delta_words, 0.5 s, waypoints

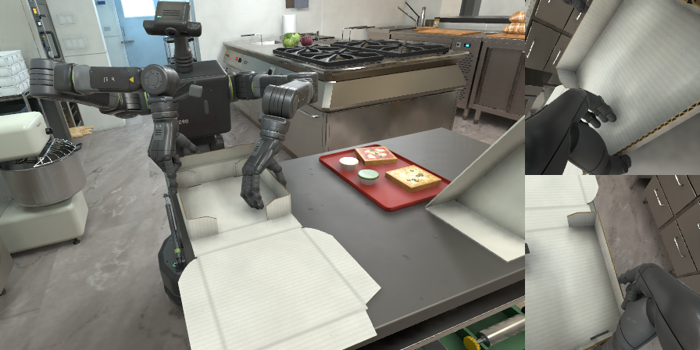R -210 354 734, 30 91 29, -37 39 -84, 72, tips 14 -12 122, 13 108 123, 6 44 74, -10 40 66, -22 39 60. L -7 405 677, 31 93 -17, 88 -22 41, 55, tips 15 -10 124, 19 -76 124, 4 -85 125, -12 -81 121, -28 -83 109. Base. Camera 1279, -3 46 89, 100 6 0

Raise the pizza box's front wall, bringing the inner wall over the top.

R right 4 down 14 near 26 tipnear 10 ccw 10 tipleft 3 close 15t504503500i506493503m500500500r500500500l500500500 L left 1 down 10 away 1 tipaway 1 tipright 1 open 5t500500500i502489501m500499500r500500500l500500500 B500500500
